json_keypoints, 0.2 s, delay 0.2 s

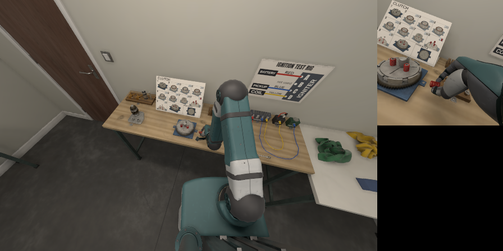R 526 85 85, 32 34 -88, 93 -29 23, 6, tips 15 31 124, 16 59 125, 7 44 68. Base. Head 1 54. Camera 13 174 876, 59 1 -81, 2 -100 0
{"arm": {"points": [487.5, 44.7, 190.8, 514.3, 88.8, 81.7, 538.1, 81.5, 87.6], "thumb": [15.3, 31.0, 124.2], "index": [15.6, 59.5, 125.4], "middle": [6.7, 43.9, 67.9]}, "base": [0.0, 0.0, 0.000], "head": [0.017, 0.943]}

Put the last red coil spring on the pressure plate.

{"arm": {"points": [502.1, 91.4, 230.8, 529.4, 100.0, 113.8, 548.2, 102.6, 120.1], "thumb": [15.5, 34.9, 123.2], "index": [15.7, 56.0, 124.5], "middle": [6.6, 43.9, 67.6]}, "base": [-0.2, 0.0, 0.000], "head": [0.015, 0.941]}
